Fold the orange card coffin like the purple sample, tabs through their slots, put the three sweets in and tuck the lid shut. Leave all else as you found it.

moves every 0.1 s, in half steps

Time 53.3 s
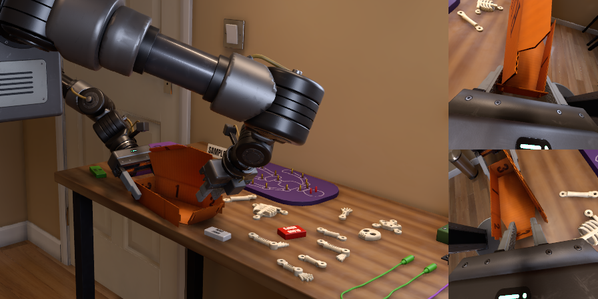C516 R496618567452570553578508561030e525546472 L462628598556558440427500431078e371560660

R526482473
R505494494
hold
hold
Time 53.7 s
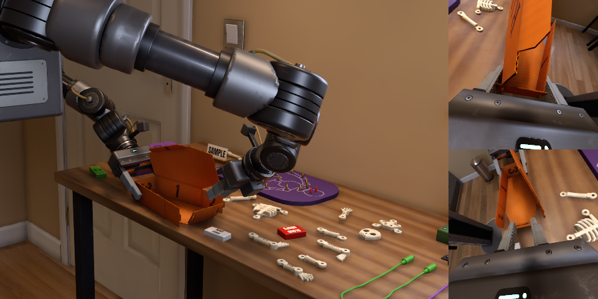C516 R500615564443564551573510568030e525544471 L463628598556557440427500431078e371560660

hold
hold
R498500499
hold
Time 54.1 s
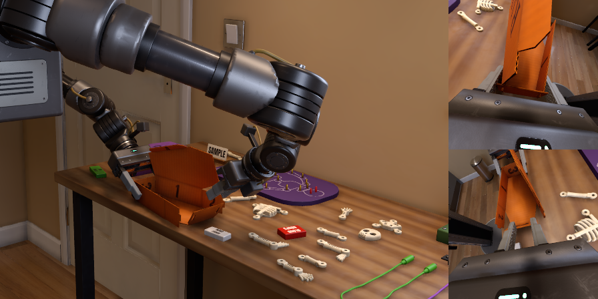C516 R500616564443564551573510568030e525544471 L463628598556558440427500431078e371560660

R498502499
hold
hold
hold
